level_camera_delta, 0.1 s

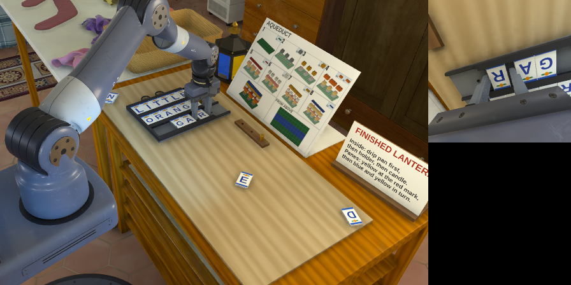R 9 846 1174, 0 100 -1, -79 0 -61, 41. Base. Camera 878, 4 64 77, 100 -6 0

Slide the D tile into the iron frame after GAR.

R500497500500500500508
